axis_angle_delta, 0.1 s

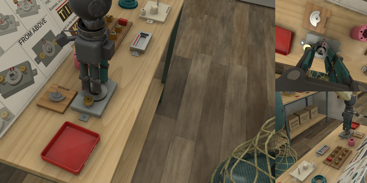R 800 -209 73, 0 0 -100, -53 -85 0, 35. Camera 851 293 567, -22 -65 -73, -97 24 8

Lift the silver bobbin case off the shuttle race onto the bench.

position: 0.0 0.0 -0.2; rotation: -0.21 -0.94 -0.25 0.1
